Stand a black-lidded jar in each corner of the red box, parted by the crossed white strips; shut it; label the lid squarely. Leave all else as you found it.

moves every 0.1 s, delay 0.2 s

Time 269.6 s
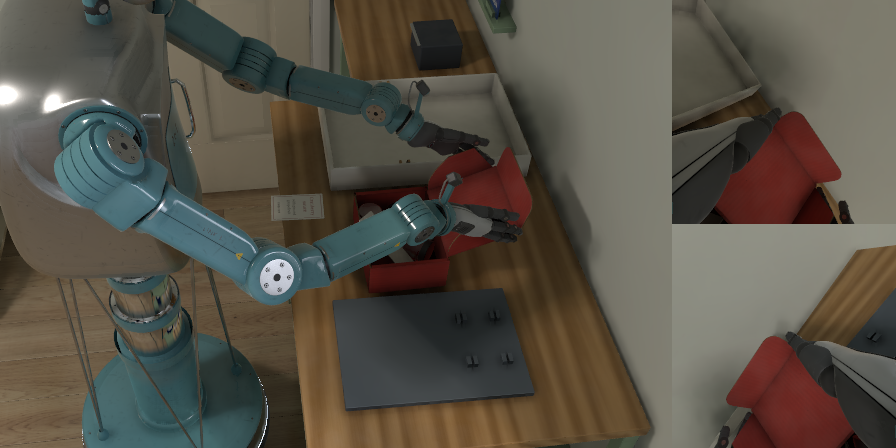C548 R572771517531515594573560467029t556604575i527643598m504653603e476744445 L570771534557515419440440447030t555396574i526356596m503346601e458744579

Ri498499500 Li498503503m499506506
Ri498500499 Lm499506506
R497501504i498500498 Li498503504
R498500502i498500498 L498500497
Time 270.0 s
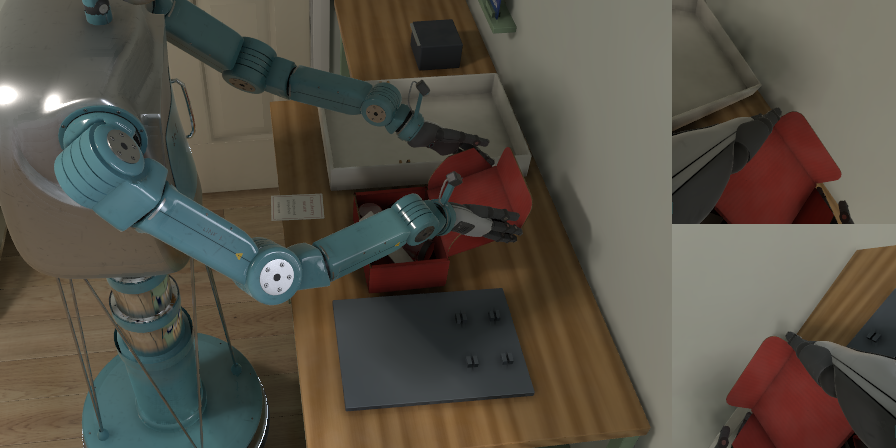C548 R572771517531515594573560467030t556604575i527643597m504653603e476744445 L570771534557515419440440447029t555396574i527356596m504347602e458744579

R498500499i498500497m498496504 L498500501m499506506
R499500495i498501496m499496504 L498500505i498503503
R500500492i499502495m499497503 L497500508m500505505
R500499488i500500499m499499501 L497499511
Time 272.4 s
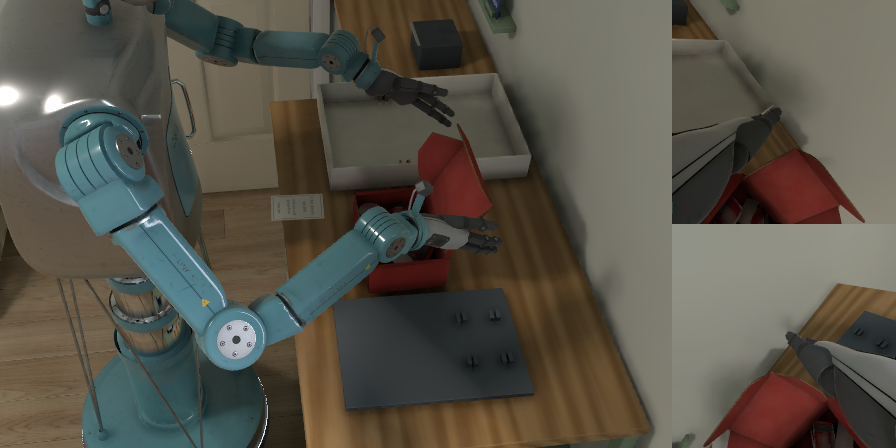C548 R554754493525518595578554469030t556604575i527643597m504653602e464746414 L546754551553518417436445447029t555396574i527356597m504346602e438747605

R469496493479486483500 L469496499525514489500
R467496493478485482500 L467495499525515489500
R467496493479485483500 L466496498525515489500e487482526
R470497494481486485500 L470496498523514490500
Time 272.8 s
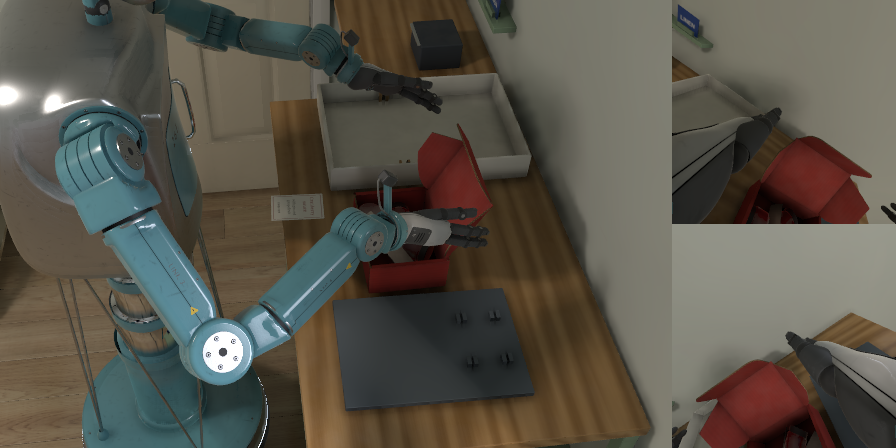C548 R542753490515540590593526473030t556604575i527643597m504653602e460741403 L533753550541540418419474447029t555396574i527356597m504346602e432742614

R475498495483488487500 L474497498520512492500
R482498497488491490500 L481498498514509494500
R488498498493494494500 L488499499508506496500
R494499499497497497500 L495500500504503498500
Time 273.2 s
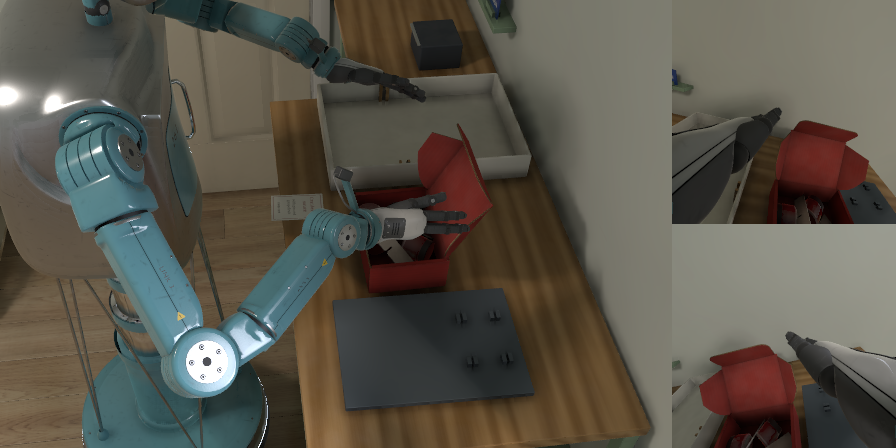C548 R530752487510559580599500487030t556604575i527643597m504653602e457735395 L521752550534559426409500458029t555396574i527356597m504346602e428737622

hold
hold
L500500500
hold
hold
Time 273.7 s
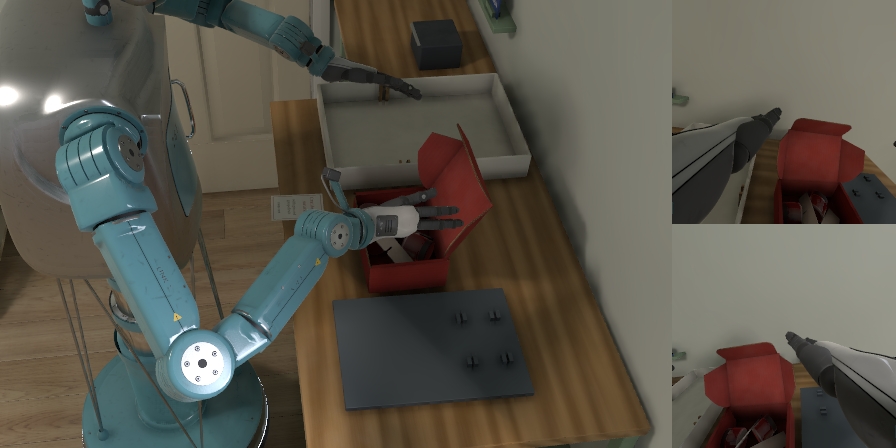C548 R530752487510560579599499488030t556604575i527643597m504653602e456735394 L520752550533560427408501460029t555396574i527356597m504346602e427736623

hold
Lt510507504i499505505m500503502
Lt523531520i497516516m500513512
Lt515561538i496525521m500525517
Lt481584545i496531520m500537518
Lt441585531m500527511
Lt446558512m500517506
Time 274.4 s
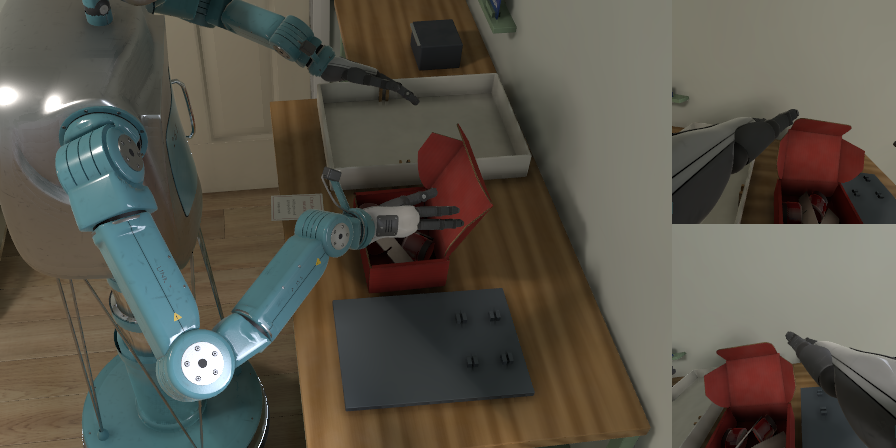C548 R530752487510560579599499488030t556604575i527643597m504653602e456735394 L520752550533560427408501460060t572453612i523382618m505373620e427736623

Lt471527500i499504502m500510502
Lt489512497
Lt494505498
hold
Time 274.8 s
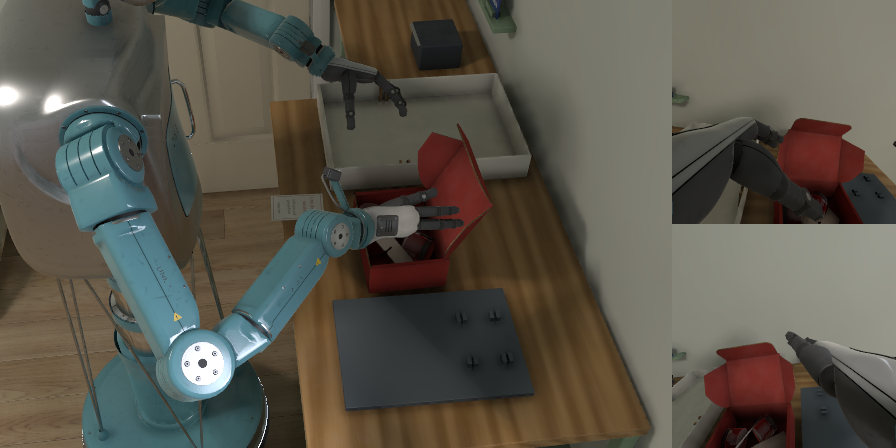C548 R530752487510560579599499488030t556604575i527643597m504653602e456735394 L520752550533560427408501460096t521508625i521393624m505392625e427736623

Rt507496502i499497504m500499501
Rt521474515i498488512m500490509
Rt518445534i496474522m500474518
Rt489420544i496472520m500467518
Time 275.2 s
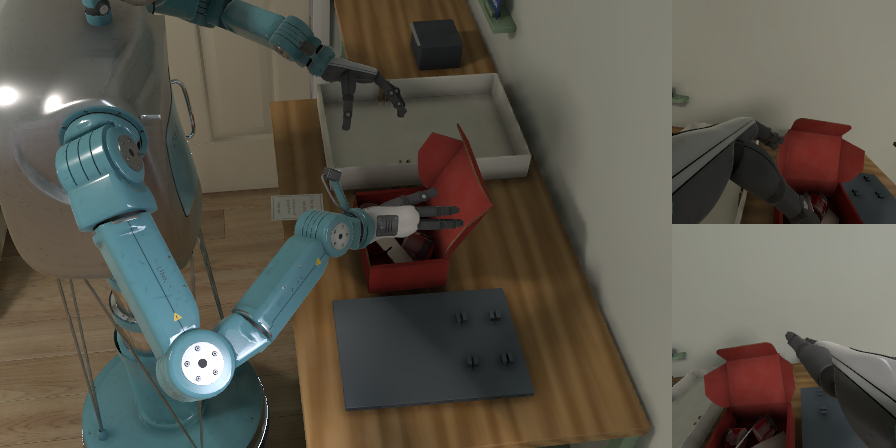C548 R530752487510560579599499488031t560601576i526642599m504652603e456735394 L520752550533560427408501460096t515512623i521394624m505394625e427736623

Rt444410533m500471512
Rt443435515i498490505m500482506
Rt466468501i499492503m500487502
Rt490488497
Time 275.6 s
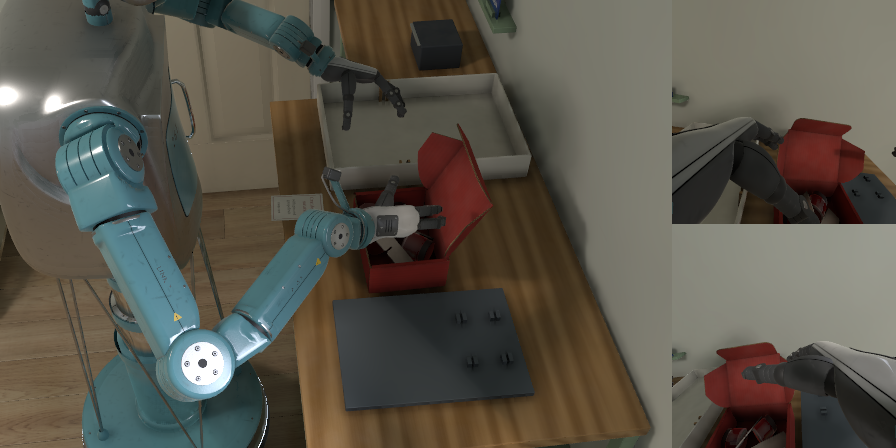C548 R530752487510560579599499488090t541509626i522613621m505616624e456735394 L520752550533560427408501460096t515512623i521394624m505394625e427736623

Rt495495499i500496502
Rt495497499i500498501m499499501 B500495504
Ri500499501 B500483512
B500469522
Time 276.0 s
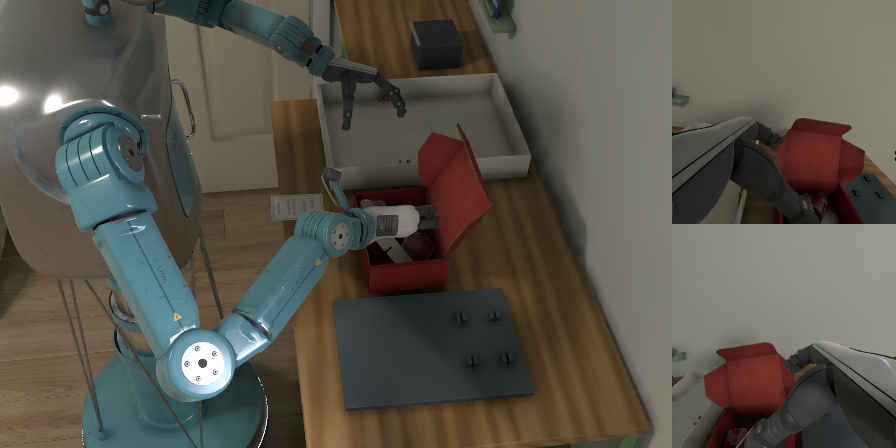C548 R530752487510560579599499489096t518489623i521606624m505606625e457735394 L520752550533560427408501460096t515512623i521394624m505394625e427736622

Rt499500500 B500457530
R501500498500500500500i500501500 B501447537
B502441541
B502439543
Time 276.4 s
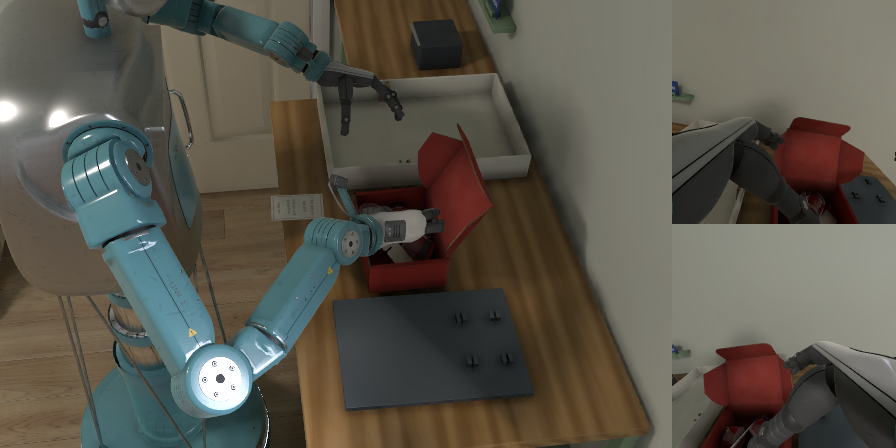C548 R533752481503560580600498497096t516488623i521604625m504606626e469735382 L518752543539560430412501452096t515512623i521394624m505394625e420736607

R500501499 B502441542
B502445539
B501453534
B500463526
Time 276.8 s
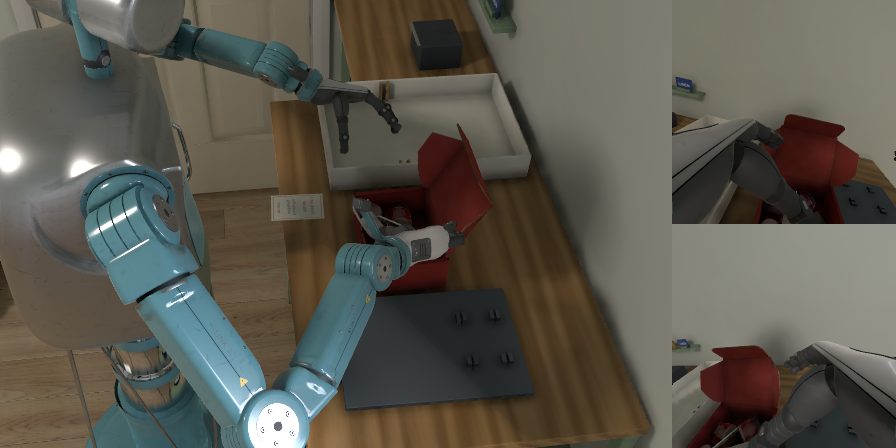C548 R540752472493560580599499510096t515488623i521606624m504606626e489735366 L518752531548560436419501441096t515512623i521394624m505394625e412736583

B500476517
B500490508
hold
hold
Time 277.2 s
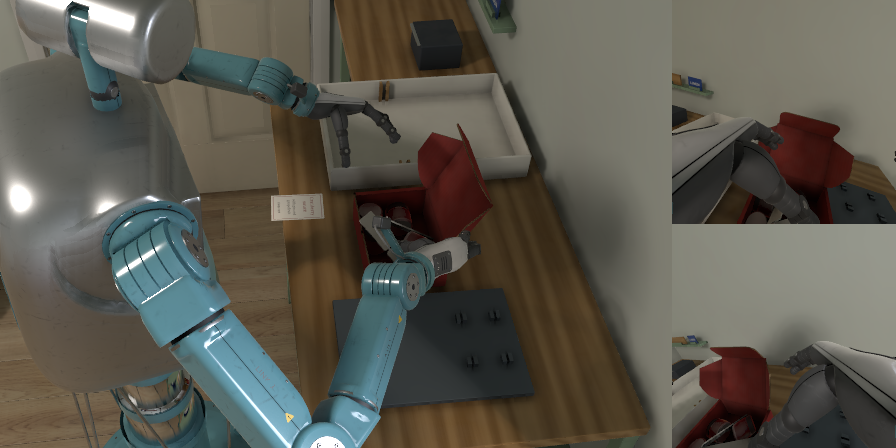C548 R544752468488560579599499516096t515488623i521606624m504606626e498735360 L518752526551560439423502437096t515512623i521394624m505394625e409736572

hold
hold
hold
hold
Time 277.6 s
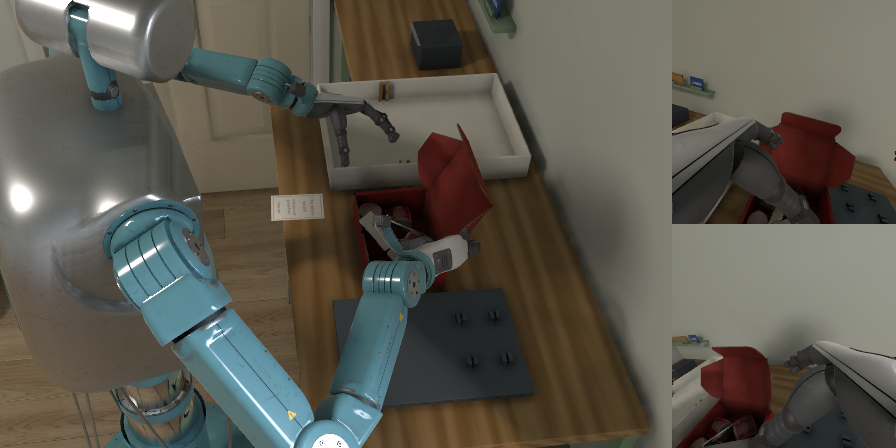C548 R544752469488560579599499516096t515488623i521606624m504606626e498735360 L518752527551560439423501437096t515512623i521394624m505394625e409736572

R499502499498499498500t500502501i500494502m500498500 L500501500501499501500t500495502i500502501m500502500
R499505496497497497500t500508501i500488501m500492499 L501503499503498503500t500490502i500507501m500508500
R497509493494494494500t500512502i500486501m500489500 L502506499506495505500t500486501i500511501m499512500
R496512491491491491500t500513501i500490499m500488500 L503508499508493507500t500489500i500513500m499512500
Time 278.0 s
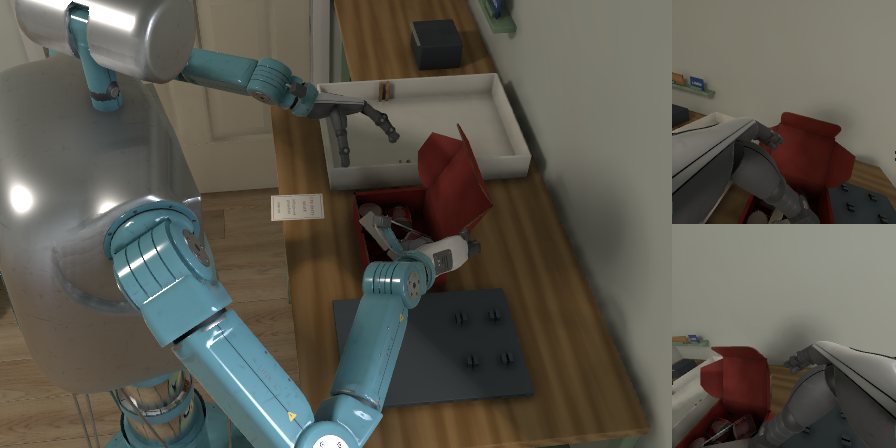C548 R543753469488562578598497517096t515490623i521599626m504603625e498734359 L518753527551562440423501436096t515508624i521398625m505397625e410736572

R495516488488488488500i500491499m500488500 L504510499510491510500i500511500m500512500
R494518487486487486500i500489500m500488500 L504511499512490511500i500512500m500512500
R493519486486486486500t499504498i500494500m500488500 L505512498512490512500t500498498i500512500m500512500
R493520486486486486500t499508499i500495500m500495500 L505513498512490512500t500492500i500512500m500512500
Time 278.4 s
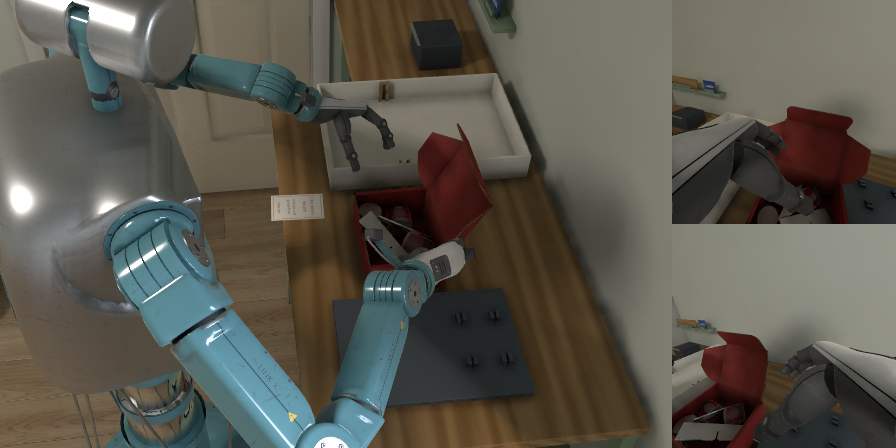C548 R542759464488573567594487531070t516503625i521586625m504589625e499729355 L519757527549573453430501428069t515496625i521412625m504411625e418739568

R493520486486486486500t500511500i500496500m500495500 L505513499512490512500t500488500i500512500m500512500
R493520486485486485500t500503500i500496500m500498500 L505513499513490512500t500489500i500512500m500512500
R492520486485486485500t501512499i500489499m500493499 L505513498513490512500t500490500i500512500m500512500
R492520486486487486500t500503500i500499500m500499500 L506514497513490512500t500490500i500506500m500508500e533499479
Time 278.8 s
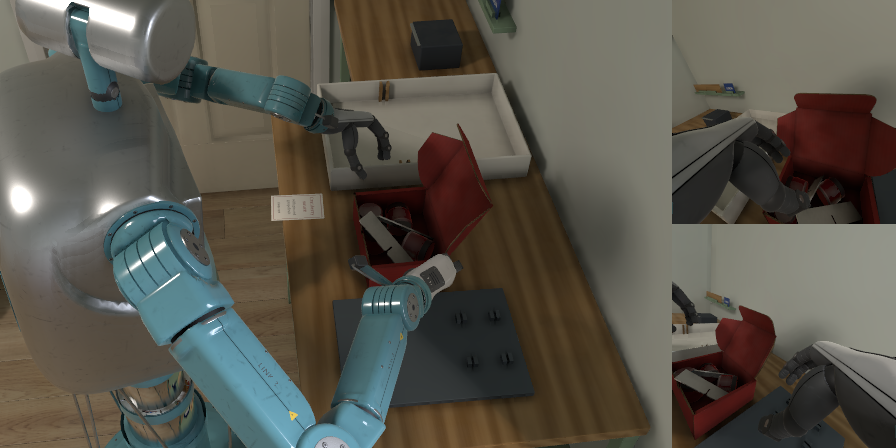C548 R539768457495588547580476555052t515512624i521578625m504580625e499725352 L521763528539589476442503418041t515485625i521429626m504428626e431742561

R493518488487488488500t500508500i500497500m500497500 L508515495512489512500t500489500i500506500m500506500e533497476
R494515490489489489500t500498500i500505500m500502500 L511516493512489511500t500488500m500504500
R496511493492492492500i500504500 L514517489512490511500t500497499i500505499m500503499
R497508495495495495500 L516518487512490512500t501489496i500509497m500505498
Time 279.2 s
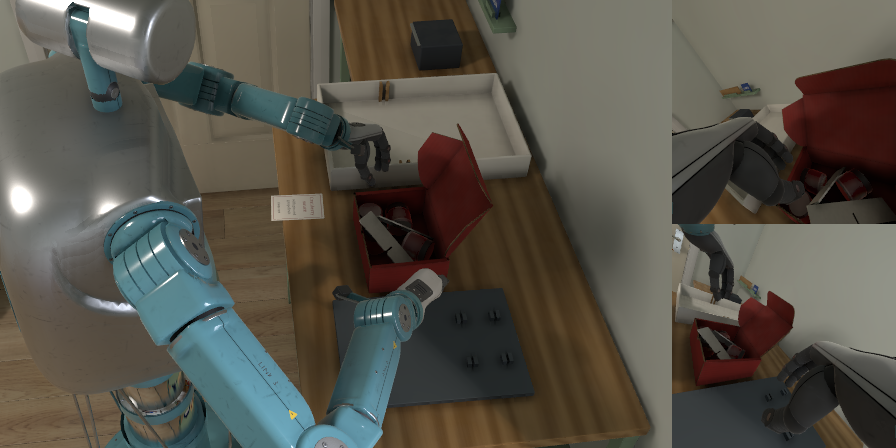C548 R537775452504595531565474571042t515519624i521574625m504576625e498723351 L523769527527596494453508412022t515475625i521437626m504437626e444741551

R498503497 L517518486512490512500t500497500i500499500m501500500
R499501499 L516518486512491511500t500494499i500502500m500501500
L513519489510493508500t501490497i500505498m500503499
L509520492507495506500t499502501i500497501m500499501e517491472
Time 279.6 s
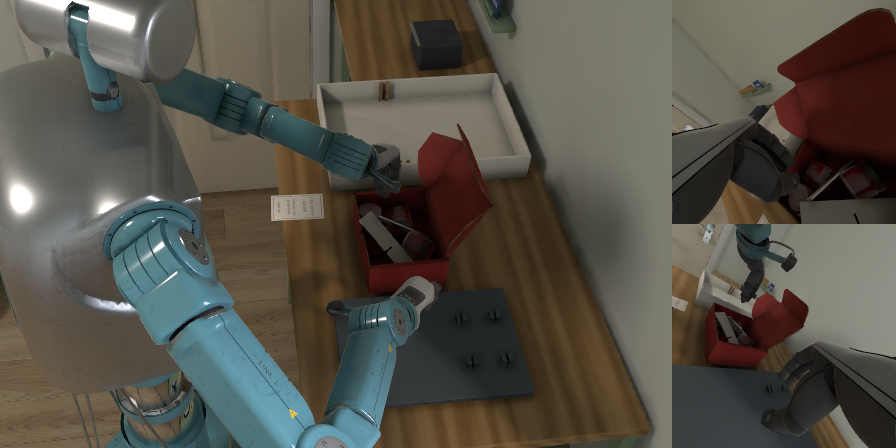C548 R536778450509596526559474576048t515516624i521578625m504578625e498722350 L530777522508598516465518408010t516466623i521441625m504440625e458738534

L505520496504497503500t499505502e511492484
L503517499501498501500m500497501e507493493
L501513500e503496498
L500508500500500500500e502498500
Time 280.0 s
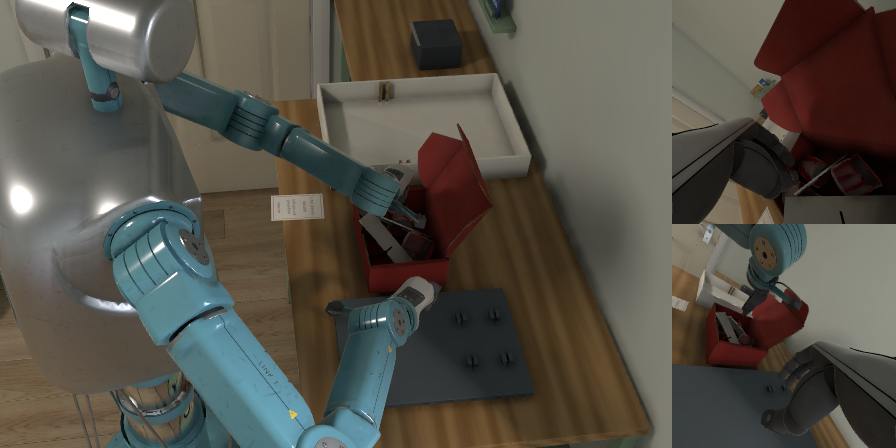C548 R536778450509596526559474576048t515515624i521578625m504578625e498722350 L532784520501597523468522408012t515466624i521439625m504440626e463735525

L500504500
hold
hold
hold
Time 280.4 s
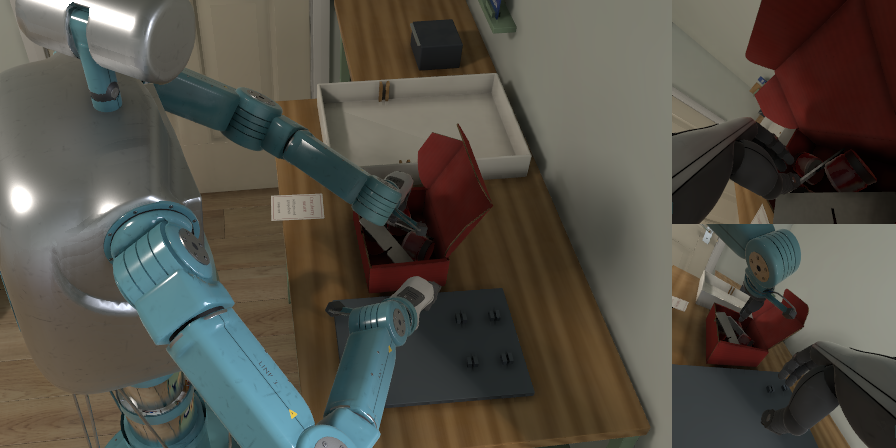C548 R536778450508596526559474576048t515515624i521578625m504578625e498723350 L533787520501597523469522408014t515468624i521439626m504439625e464735525

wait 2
L500503500
L500506501e501497500
L501511502e503496500
L502514503e503496499
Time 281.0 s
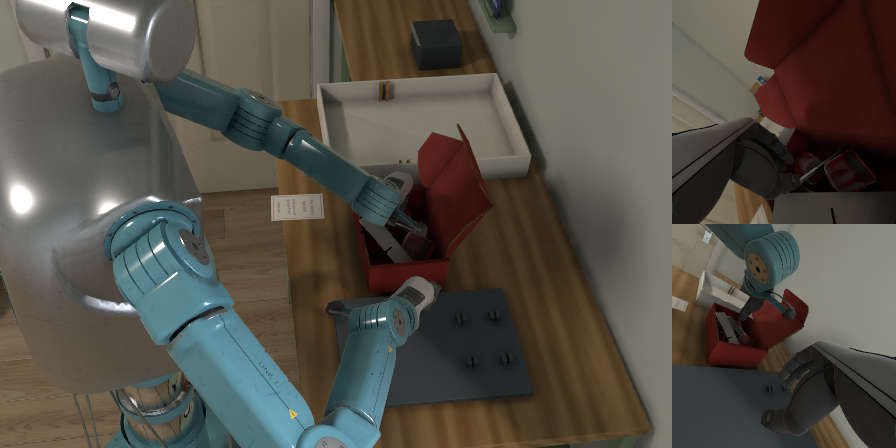C548 R536778450509596526559474576048t515515624i521578625m504578625e498722350 L533789520501597523469522408014t515468624i521439626m504439625e464734525

L501515503e502498498
L501513503e501498497
L501512504
L501510504
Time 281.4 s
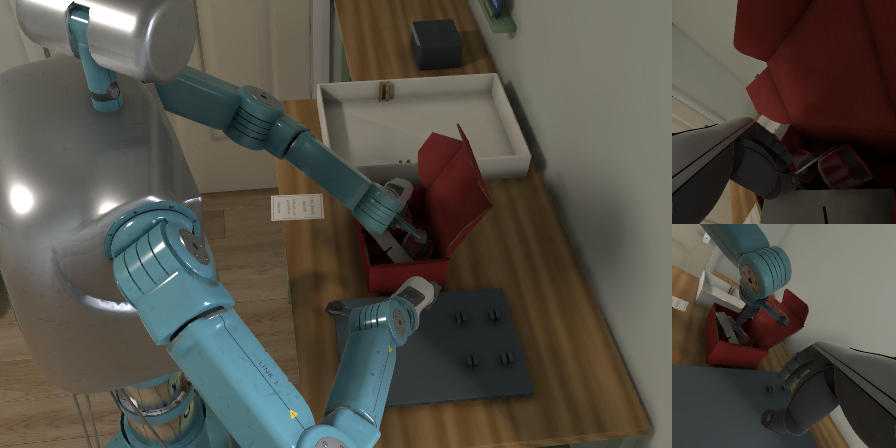C548 R536778450509596526559474576048t515515624i521578625m504578625e498722350 L533795522501597523469522408014t515468624i521439626m504439625e465733524

L501509504
L501508504
L501506503
L501504502
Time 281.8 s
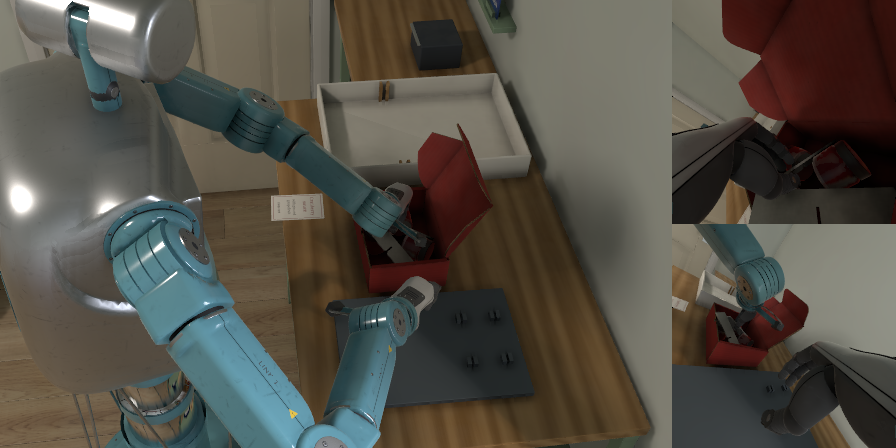C548 R536778450509596526559474576048t515515624i521578625m504578625e498722350 L533798523501597523469522408014t515468624i521439626m504439625e464734523

hold
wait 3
Lt500497500i500504500m500503500
Lt500495500i500506500m500505500
Lt500495500i500507500m500505500
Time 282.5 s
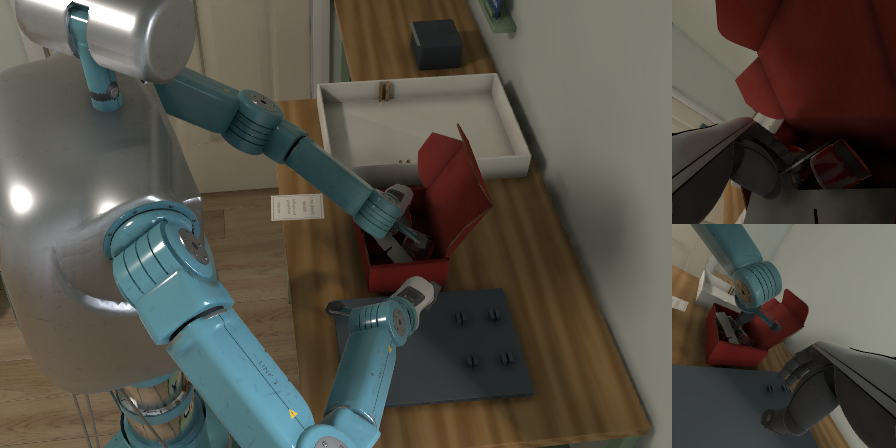C548 R536778450509596526559474576048t515515624i521578625m504578625e498722350 L534799524501597523468522408014t515468624i521439626m504439625e464734523

Lt500495500i500507500m500505500
Lt500496500i500506499m500505500
Lt500499500i500504499m500503500
Lt501495498i500505498m500501499
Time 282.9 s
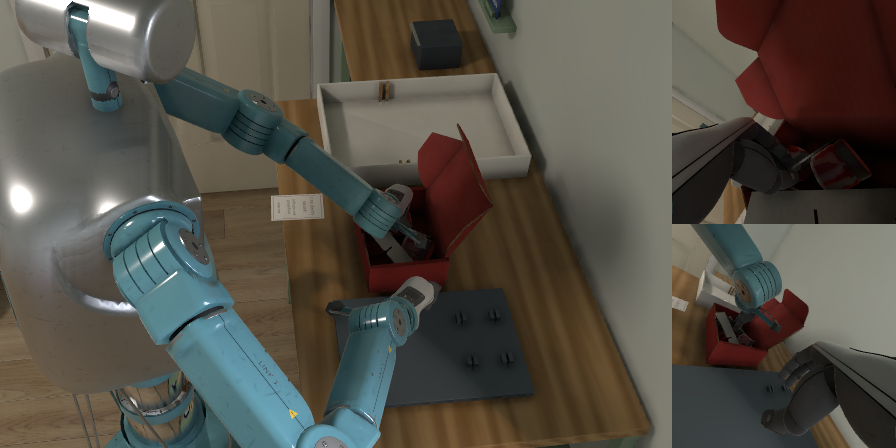C548 R536778450509596526559474576048t515515624i521578625m504578625e498722350 L534799524501597523469522408003t515463625i521445627m504445626e464734523

Lt501489496i500508497m500502498
Lt501486494i499510496m500503497
Lt501487496m500504498
Li499510496
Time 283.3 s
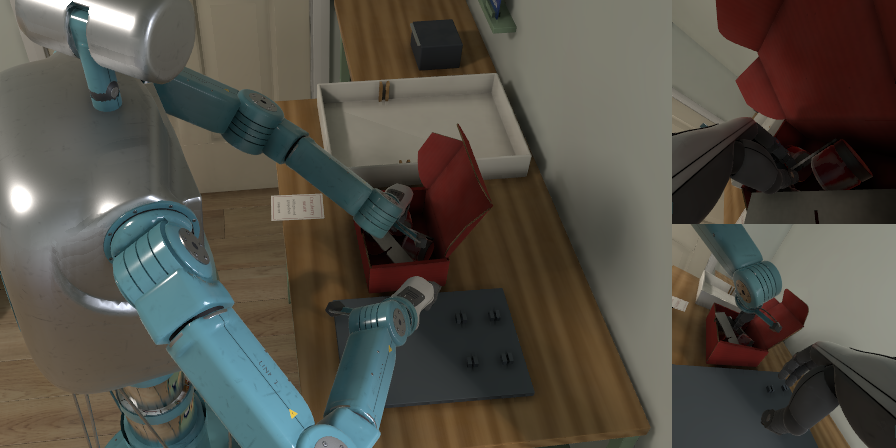C548 R536778450509596526559474576048t515515624i521578625m504578625e498722350 L534799524501597523469522408000t515461624i522447626m504445625e464734523

hold
hold
L499499500
L499497500
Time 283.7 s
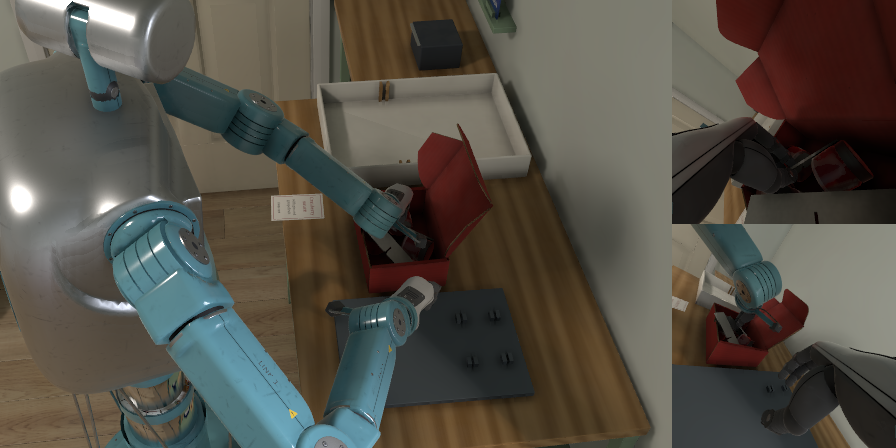C548 R536778450509596526559474576048t515515624i521578625m504578625e498722350 L534799524501597523469522408000t515461624i522447626m504446625e464734523

L498494500
L497491500500500499500
L494486501500500498500
L492483502500500496500
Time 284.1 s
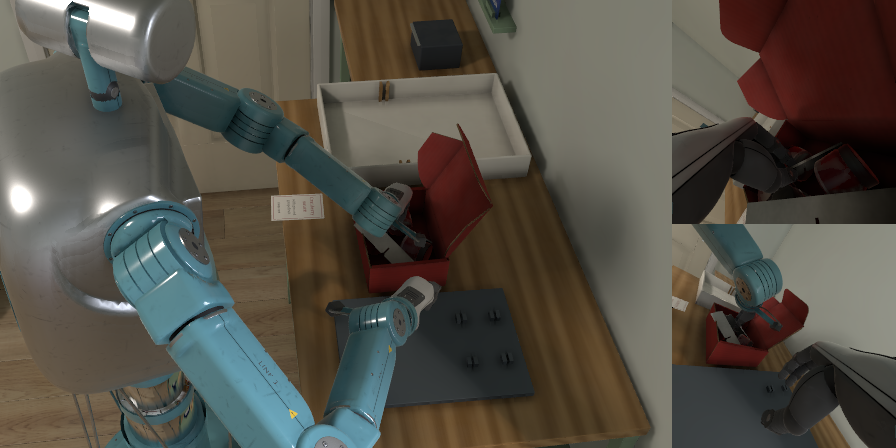C548 R536778450508596526559474576048t515515624i521578625m504578625e498722350 L533797523501597523468522408000t515460624i522448626m504445625e464734525

L491481504501501493500
L489479506501502491500
L487478507501505489500e488498534
L487477508501508489500
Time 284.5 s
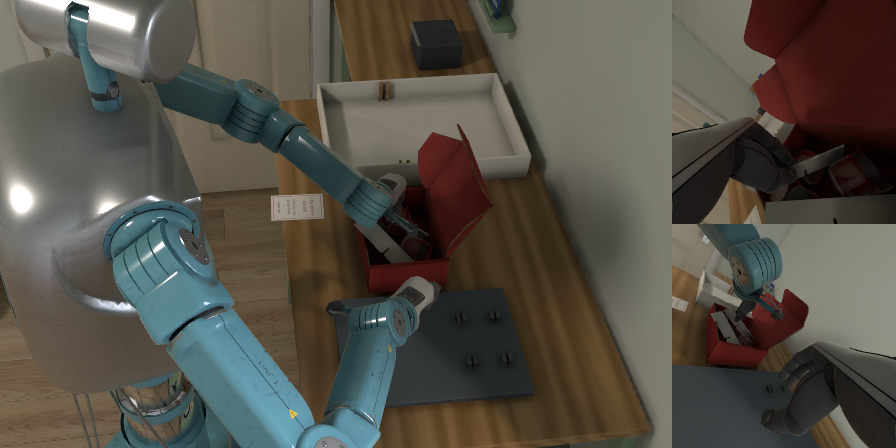C548 R536778450508596526559474576048t515515624i521578625m504578625e498722350 L530790524509597524469525408000t515460624i522448626m504445625e460735535

L488479508501510490500
L489482507500511492500i498510496m500505497
L492487505500509494500
L495492503500506496500
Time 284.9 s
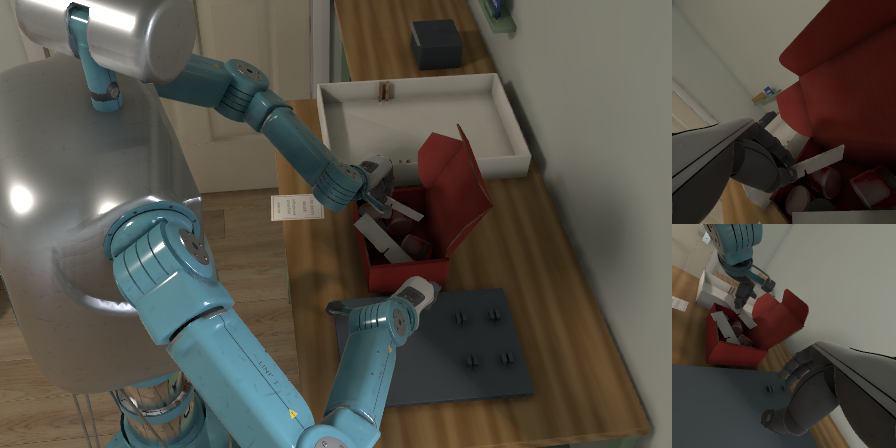C548 R536778450508596526559474576048t515515624i521578625m504578625e498722350 L525781527526594523463531413000t515460624i522448626m504445625e454733549

L498497501
hold
hold
Rt500502500i500498500m500498500 L498498500499502501500
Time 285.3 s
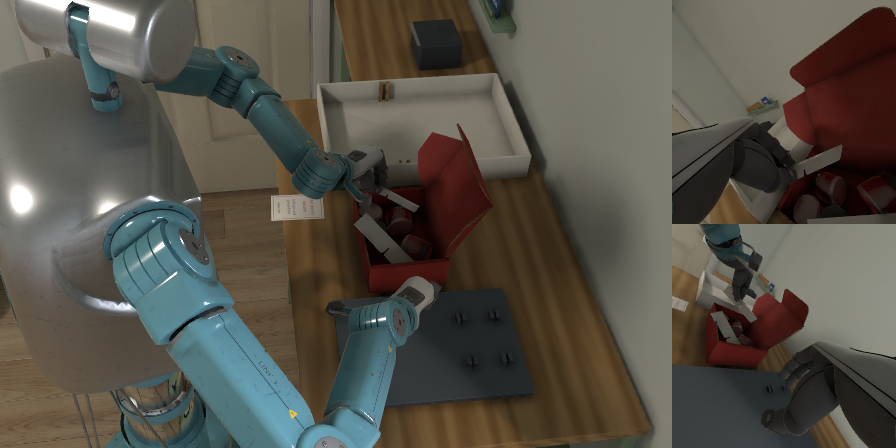C548 R536778450509596526559474576048t515515624i521578625m504578625e498722350 L524778529532592520458533416000t515460624i520447626m504446625e451732553

Rt500505500i500497500m500499500 L495496500498505501500
R500500501t500502500i500498500m500498500 L492493502496510501500
R500500503500500501500t500505500i500497500 L488490503493514501500
R500500511501500503500t500499500i500499500 L484487504491518502500e474484535
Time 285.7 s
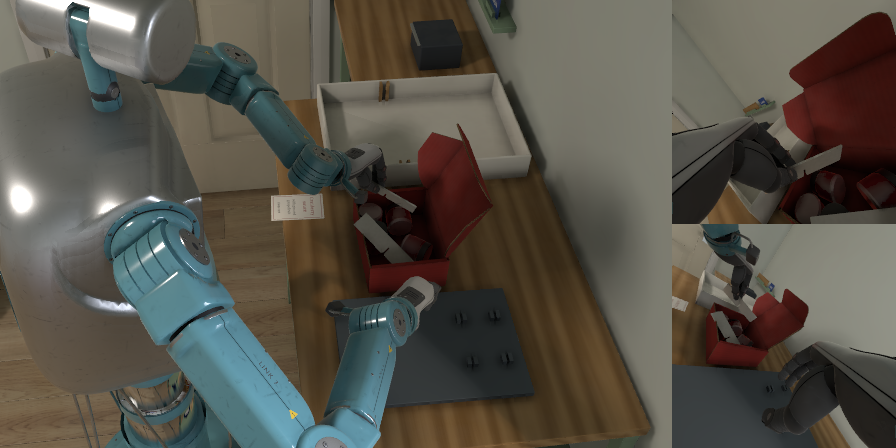C548 R536778450508596526559474576043t515518624i521576625m504577625e498723350 L521776528533593513450529419000t515460624i520447626m504446625e448731557

R499501520503500505500 L482487503490520502500e469480536
R499502532505500508500i500501500 L482489503490521502500e466480534
R499503542507499511500 L483491503490521502500e464480530
R499504549508499513500 L484495503490521502500
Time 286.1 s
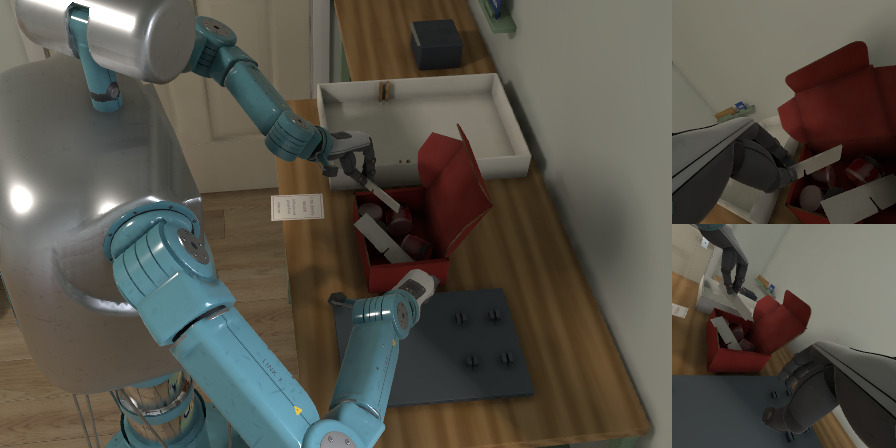C548 R535779458502595530561475575043t515518624i521575625m504576625e501726356 L515771529532595494430519431000t515460624i520447626m504446625e436724571

R499503552508500514500 L485498503490522502500
R498504553508500514500 L486500503490522503500
R498504553508499514500e515510544 L486500503489522503500
R499505550508499513500e513507543 L486500502489521502500
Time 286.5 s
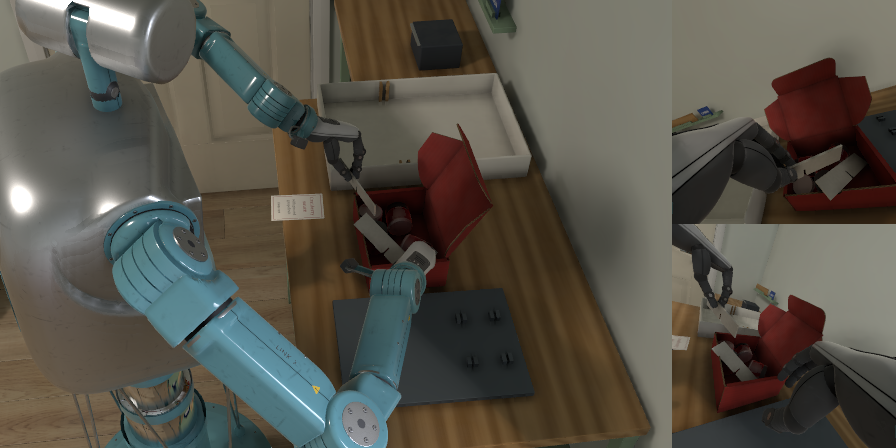C548 R533780479483590540565480574043t515518624i521576625m504576625e507733372 L508770529523593473412508454000t515460624i520447626m504446625e422716580

R499506545507500511500e508507540 L486500502489521502500
R498509538505500508500 L488500502491519502500
R497511531503500505500 L490499502492516501500
R498512523 L493500501494512501500
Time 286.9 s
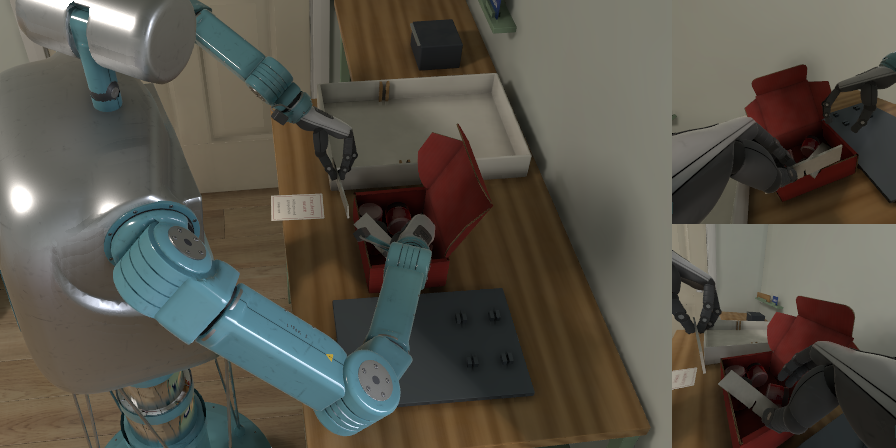C548 R532783500467582548567484573043t515518624i521576625m504576625e511736389 L501770529508588453401500483000t515460624i520447626m504446625e414708584

R498512516 L496500500496508501500t502488495m501504498
R499509510 L498500500
R499506506
hold
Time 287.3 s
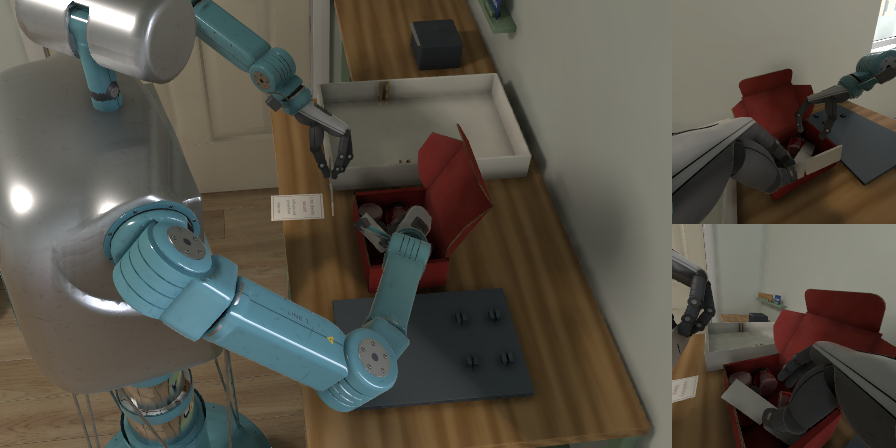C548 R531787506466581548567484572043t515518624i521576625m504576625e510738397 L500770529503586448400499493000t515460624i520447626m504446625e413705585

hold
R500500500
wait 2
R499503501501500500500
R498506503502500500500
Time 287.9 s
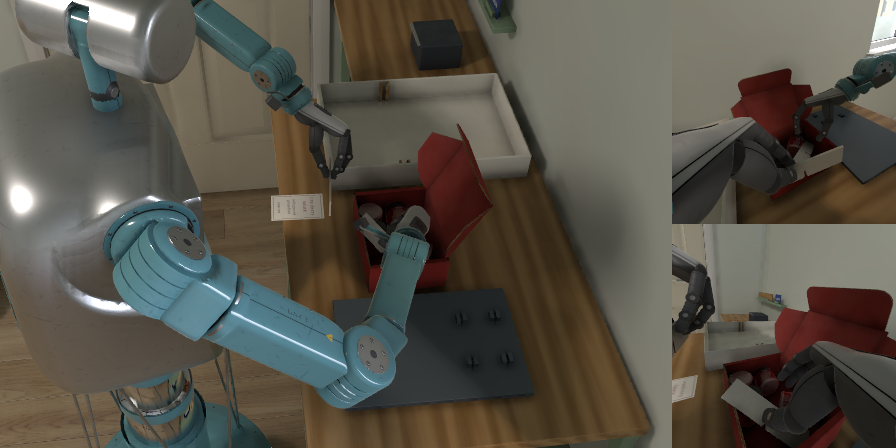C548 R531788507467581548567484572043t515518624i521576625m504576625e510739398 L500770529503586448400499493000t515460623i520447626m504446625e413705585

R497510505504501499500
R496513507505501498500
R495515507504501499500
R496516507503501499500
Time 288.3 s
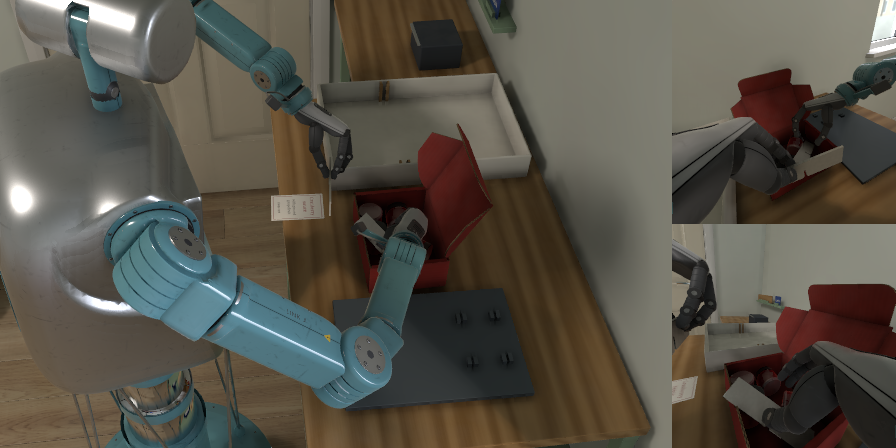C548 R530791509468579553568480571043t515518624i521576625m504576625e508741399 L500770529503586448400499493000t515460623i520447626m504446625e413705585

R497514506
R497513505
R497511504
R498510503
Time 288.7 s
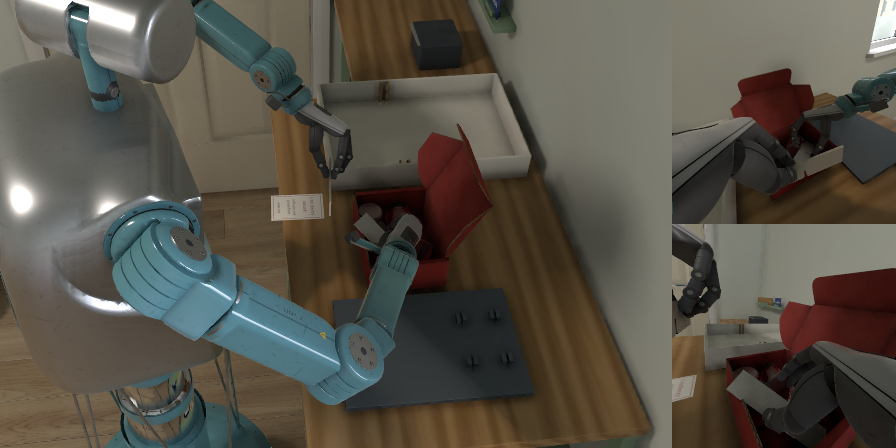C548 R528797512469578555568478570043t515518624i521576625m504576625e506744403 L500770529503586448400499493000t515460623i520447626m504446625e413705585

R498508503
R498506503
R499504502
R499503501
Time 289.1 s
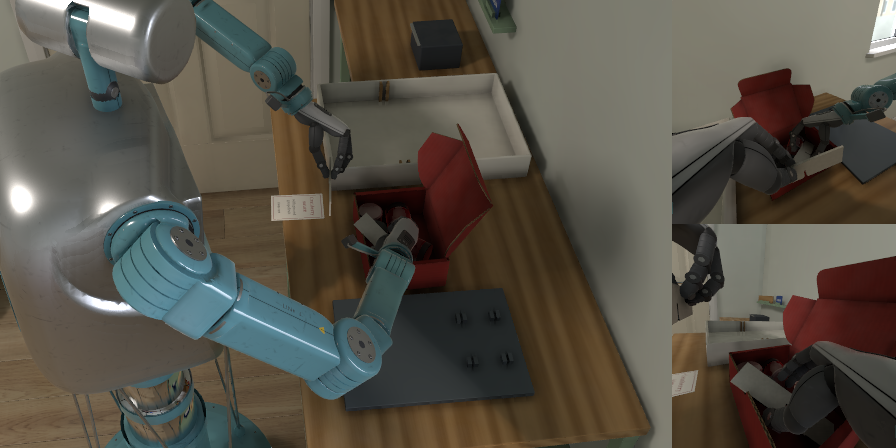C548 R527801513469578555568478570043t515518624i521576625m504576625e505744405 L500770529503586448400499493000t515460623i520447626m504446625e413705585

hold
R500501500
hold
hold
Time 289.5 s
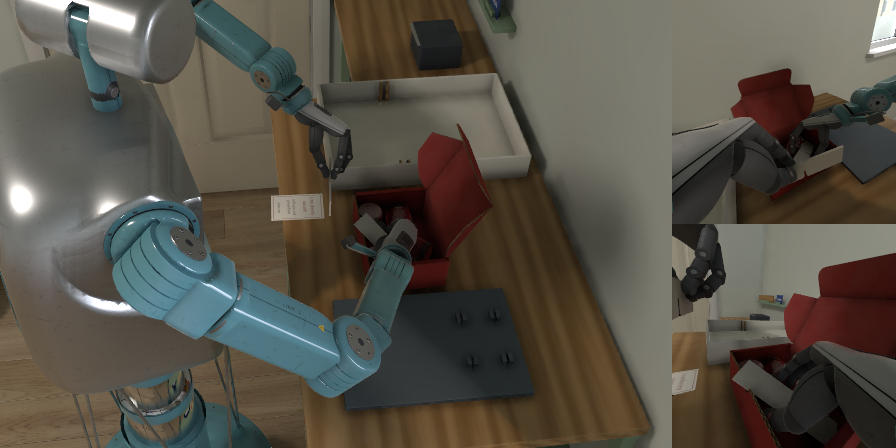C548 R527801513469578555568478570043t515518624i521576625m504576625e505744406 L500770529503586448400499493000t515460623i520447626m504446625e413705585

hold
Rt500505500i500496500m500496500
hold
Ri500496500m500496500
Rt500503500i500496500m500496500
Rt500503500i500496500m500496500
Rt500499500i500501500m500496500
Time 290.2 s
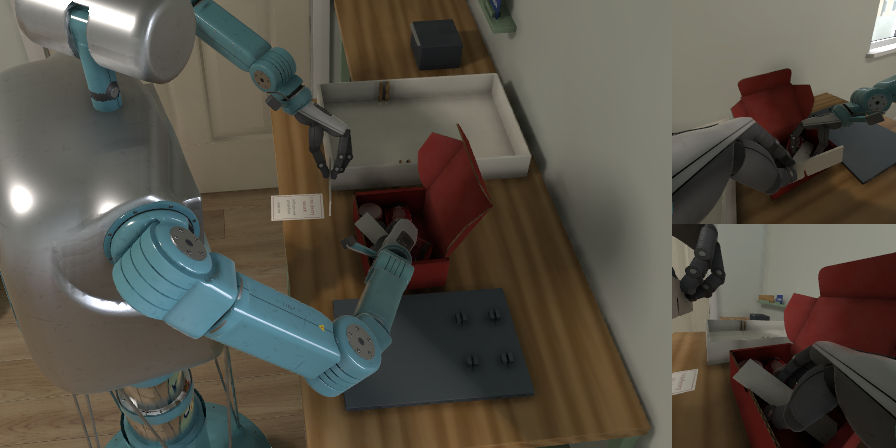C548 R527801513469578555568478570035t515522624i521572625m504572625e505744406 L500770529503586448400499493000t515460623i520447626m504446625e413705585

Rt500501500i500499500m500501500 Lt502489497i500511496m500504499
Rt500506499i500497499m500500499
Rt500510498i500493499m500498499
Rt501510498i500493499
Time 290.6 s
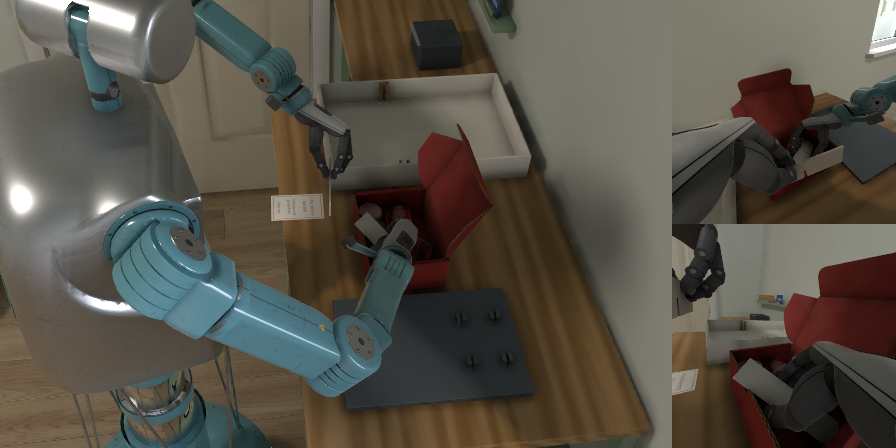C548 R527801513469578555568478570033t515522624i521570625m504570625e505744406 L500770529503586448400499493000t515460624i521448626m504446625e413705585

Rt500501501i500498501m500497501
Rt499499502i500498501m500497501
Rt499500502i500497501m500496501
Rt500503500i500495500m500495500
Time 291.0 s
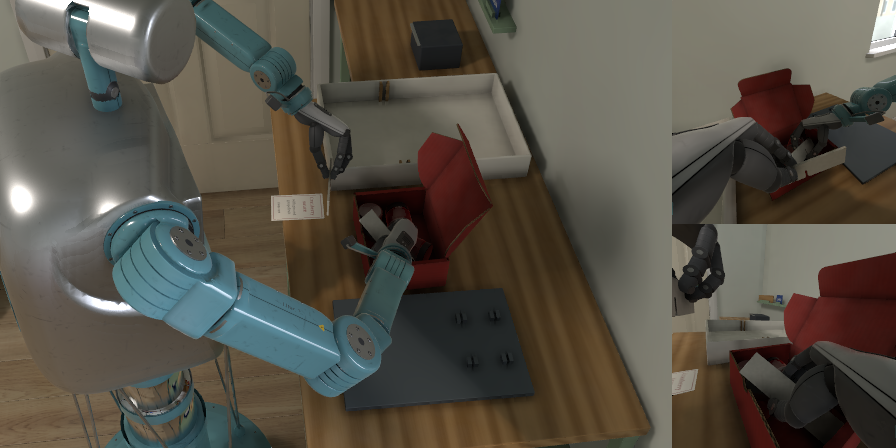C548 R527801513469578555568478570022t515529624i521565625m504566625e505744406 L500770529503586448400499493000t515460624i522448626m504446626e413705585

R499500500t500506500i500494500m500495500
R499500500t500506500i500493500m500495500
Rt500505500i500493499m500495500
R500500500t500505500i500492499m500495500
